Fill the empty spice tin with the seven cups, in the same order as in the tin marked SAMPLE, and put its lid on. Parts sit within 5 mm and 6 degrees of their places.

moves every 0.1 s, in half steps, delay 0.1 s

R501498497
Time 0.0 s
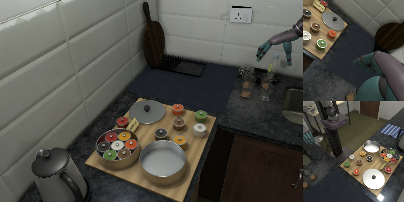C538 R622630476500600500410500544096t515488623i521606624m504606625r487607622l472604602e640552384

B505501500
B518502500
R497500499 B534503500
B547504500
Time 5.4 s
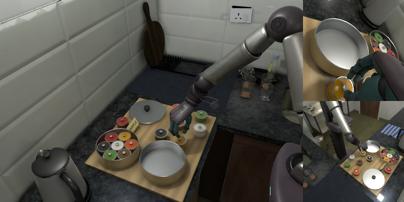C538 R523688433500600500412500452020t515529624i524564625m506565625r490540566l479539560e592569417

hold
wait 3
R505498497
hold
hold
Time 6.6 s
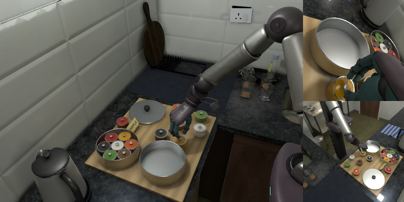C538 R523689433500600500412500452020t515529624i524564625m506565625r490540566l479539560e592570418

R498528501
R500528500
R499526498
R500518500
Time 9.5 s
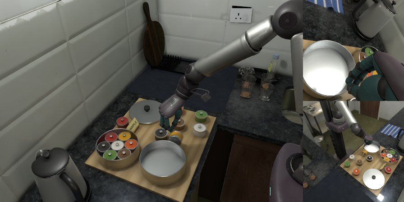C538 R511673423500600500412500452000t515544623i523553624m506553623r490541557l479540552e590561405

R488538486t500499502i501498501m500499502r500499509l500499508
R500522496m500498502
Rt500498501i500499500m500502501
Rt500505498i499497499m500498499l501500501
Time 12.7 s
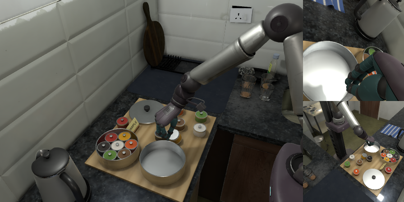C538 R508679421500600500412500452000t515543624i523551625m507551625r490541560l479540555e586564408

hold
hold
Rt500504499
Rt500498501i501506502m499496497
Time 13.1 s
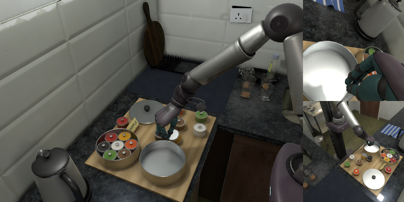C538 R508679421500600500412500452000t515543624i523551625m507551625r490541560l479540555e586564408

Rt499480503i501522504m498489484r500500501
Rt499469503i497538502m498487467r500500502l500500502
Rt498458500i493545497m500494458r500499505l500499502
Rt501467498i494531496m501503467l500499504
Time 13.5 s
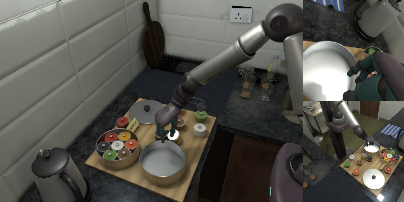C538 R508679421500600500412500452024t514520628i523580629m504538599r490541562l479540556e586564408

Rt501474495i494518495m501504485
Rm501502496
Rm501501498r500500501
Rt500504500i499495501
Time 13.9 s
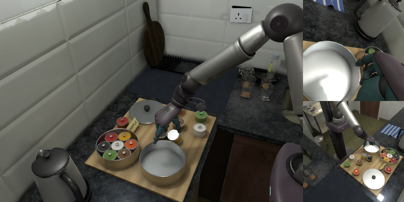C538 R508679421500600500412500452070t515489623i516606624m506542576r490540566l479539559e586564408

R503500501501498502500t500510502i499489502
R506500503502494504500t500509501
R513500507505488504500t500507500i500493500
R515500508505484506500t500505500i500496500
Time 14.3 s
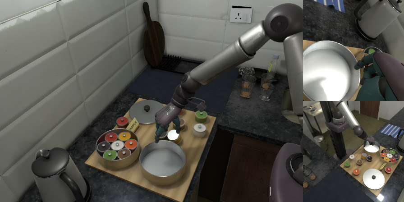C538 R508679421499600501413500451057t515498624i515595626m506543574r490540566l479539559e586565409

R519500510506480508500t500504501i500496501r500500499
R521500514507478510500t500501500i500499500r499500500
R525500516508474511500
R526500520511470512500
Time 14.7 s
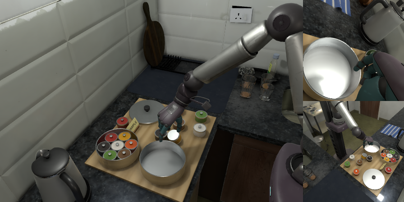C538 R511679423494600504419498441051t515502625i515591626m506543574r490540566l478539559e589565411

R532502522511466512500
R534502525512462514500r501500500
R536502526513460516500
R537502528514458518500
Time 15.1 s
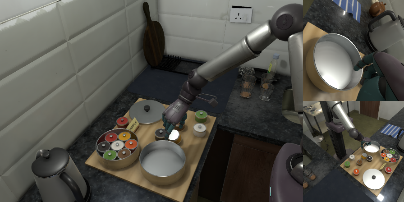C538 R515679427485599509433497426052t515501624i515592625m506543574r490540566l478539559e593567415

R537502528514458518500
R538504530514458518500
R538504530514458518500
R538504530516456517500
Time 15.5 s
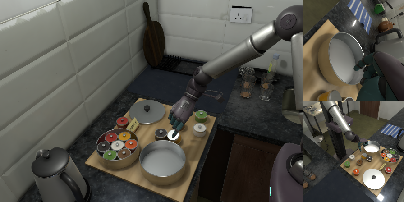C538 R521680432473595511453497412052t515501624i515592625m506543574r490540566l479539559e599569419

R536510529516456517500
R533516528513456516500
R525524525513458516500
R516530521513460516500
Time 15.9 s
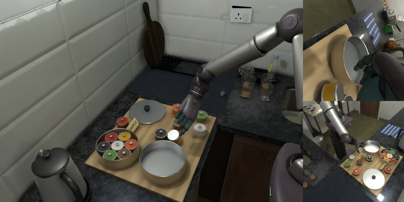C538 R526682437460591510477501403052t515501624i515592625m506543574r490540566l479539559e604573423

R506532515513464516500e512542536
R500532509512466514500e518548538
R496530505511470512500e521550539
R494526501510472511500e521548536
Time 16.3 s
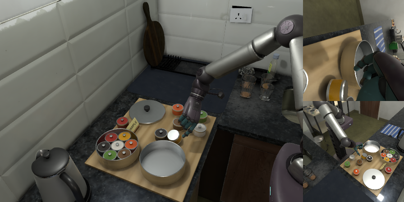C538 R526687440450587507498507400052t515501624i515592625m506543574r490540566l479539559e606580429

R493522499507478510500e516542530
R495518498506480508500e513538525
R496514500505484506500e509530518
R497510499505488504500e510526515
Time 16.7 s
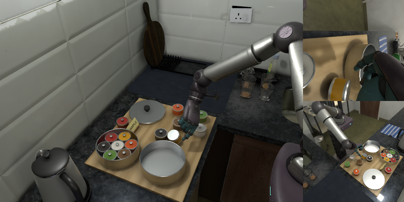C538 R525691440445583504511512401052t515501624i515592625m506543574r490540566l479539559e609587435

R497506499
hold
hold
hold
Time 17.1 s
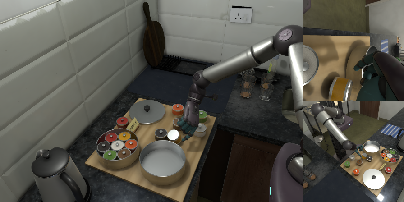C538 R524692440444583503515513402052t515501624i515592625m506543574r490540566l479539559e610590437

hold
R493510499504498503500e503518510
R484520499505496504500e505534518
R473530501505496506500e504550525
R470534500505496506500e502556526
R473534501505498506500e500552522
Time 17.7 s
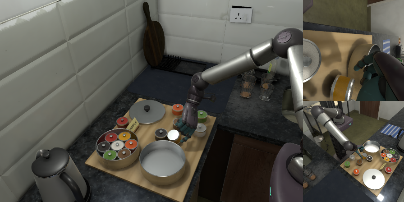C538 R522695441442581503516515402052t515501624i515592625m506543574r490540566l479539559e611595439

R478530500505498506500e499544519
R487520500e499528512
Re498514505
hold
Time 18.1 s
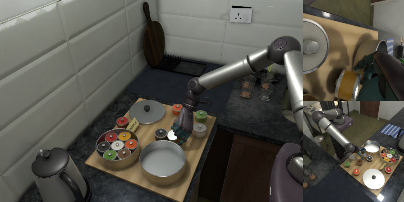C538 R518700441439579505517518403052t515501624i515592625m506543574r490540566l479539559e611602442

R501498497502500499500
R501498497
hold
Rt500506500i500495500
